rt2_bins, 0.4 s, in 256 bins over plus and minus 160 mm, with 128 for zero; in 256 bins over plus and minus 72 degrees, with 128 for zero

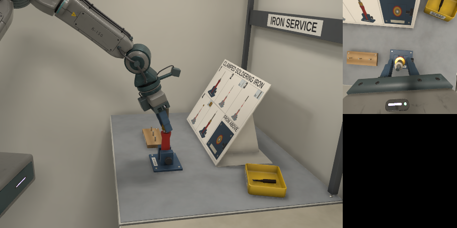R 546 317 131, 35 17 -92, 42 -91 0, 37. Camera 630 -629 504, -7 94 -33, 100 8 3

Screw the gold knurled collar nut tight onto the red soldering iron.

0 128 128 129 128 128 133 169
